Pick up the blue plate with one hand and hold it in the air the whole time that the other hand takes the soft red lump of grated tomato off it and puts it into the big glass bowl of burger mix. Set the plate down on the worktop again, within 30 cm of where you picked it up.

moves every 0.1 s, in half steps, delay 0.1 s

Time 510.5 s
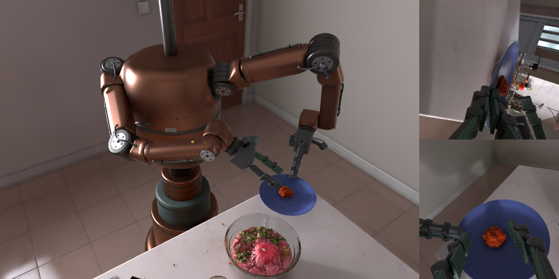C536 R556695464579560485481500402066e422680493 L576709482463541417483409463003e592601509

hold
hold
R496498501
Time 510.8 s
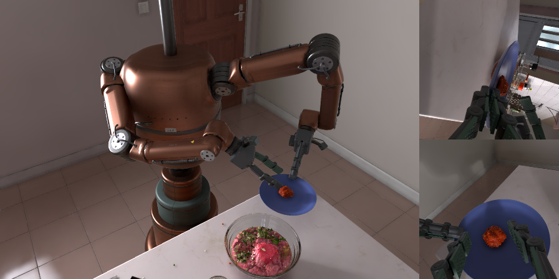C536 R556695464579560485481500402066e422680493 L576709482463540416483408463003e592601509

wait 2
R498498501 L496496501
hold
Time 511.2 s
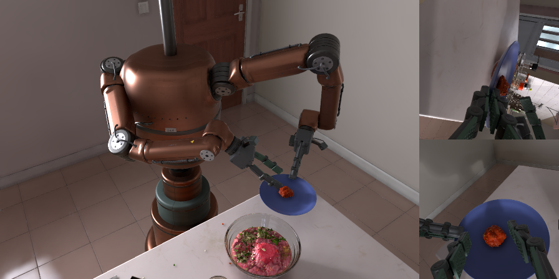C536 R556695464579559485481500402066e422680493 L576709482463540416483408463003e592601509

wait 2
R506512498500500500497
R516528497e511496502
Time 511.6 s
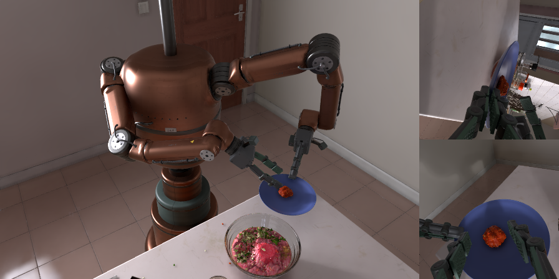C536 R556695464579560485481500402066e422680493 L576709482463540416483408463003e592601509

R523542494e515490501
R527546493
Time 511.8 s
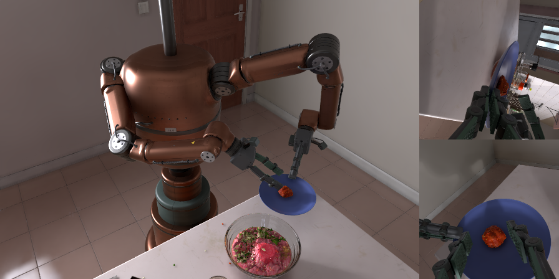C536 R557697464579560485481501402063e423680493 L576709482463540416483408463003e592601509

R523542494
R520536497
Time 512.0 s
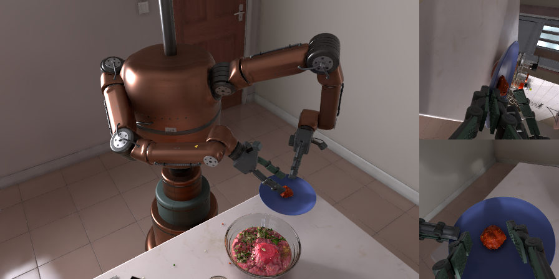C536 R559701463579560485481500402063e424679493 L576709482463540416483408463003e592601509

R518530498
R514524497
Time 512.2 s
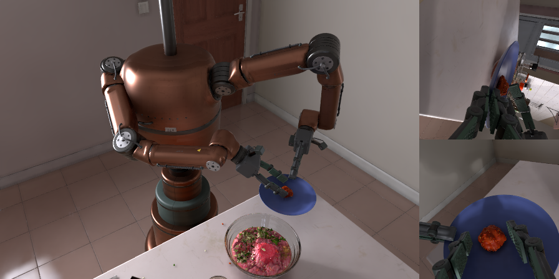C536 R561704463579560485481500402063e426680494 L576709482463540416483408463003e592601509

R510516499
hold
